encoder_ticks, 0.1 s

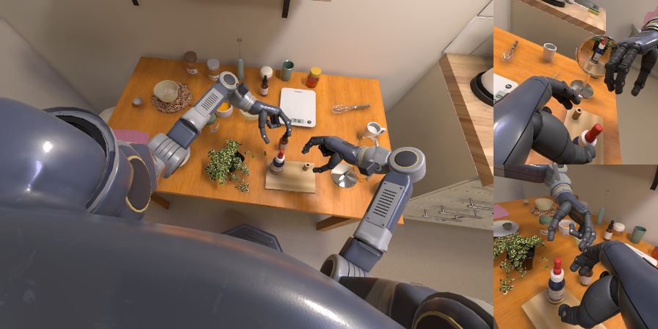R joints -6 11 15 94 51 -93 -36, 416 -65 210, -26 46 -85, 71 69 16, 51, tips 15 15 124, 23 80 126, 6 83 125, -10 40 66, -21 39 59. L joints 30 37 -46 54 90 -85 -28, 470 65 190, -59 -58 -56, -70 71 0, 63, tips 15 -8 124, 23 -86 126, 6 -86 125, -10 -40 66, -21 -39 60. Torso joints 694. Base. Head 22 66. Camera 89 23 782, 38 15 -91, 38 -93 0
1975,2168,2220,3121,2633,987,1636,51,15,15,124,23,80,126,6,83,125,-10,40,66,-21,39,59,2392,2470,1529,2657,3069,1081,1728,63,15,-8,124,23,-86,126,6,-86,125,-10,-40,66,-21,-39,60,694,0,0,2048,2300,2798

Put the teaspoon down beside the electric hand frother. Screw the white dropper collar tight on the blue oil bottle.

1965,2229,2183,3052,2626,941,1504,46,15,17,124,23,76,126,7,78,125,-10,41,65,-21,39,59,2375,2462,1534,2611,3068,1098,1683,58,15,-10,124,23,-85,126,6,-84,125,-10,-40,66,-21,-40,60,694,0,0,2048,2300,2797
